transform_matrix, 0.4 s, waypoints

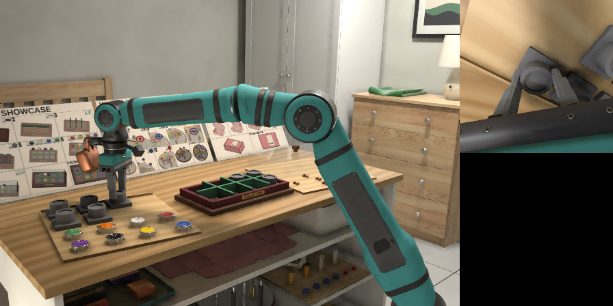R 903 129 49, 0 0 -100, -18 98 0, 47. Base. Camera 47 1175 485, 42 -88 -23, -90 -43 1
matrix: -0.984 -0.178 -0.001 0.903 -0.178 0.984 -0.001 0.129 0.001 0.000 -1.000 0.049; gripper: 0.047
base: 0.000 0.000 0.000

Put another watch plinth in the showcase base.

matrix: -0.982 -0.186 -0.003 0.891 -0.186 0.982 -0.001 0.119 0.003 0.000 -1.000 0.102; gripper: 0.043
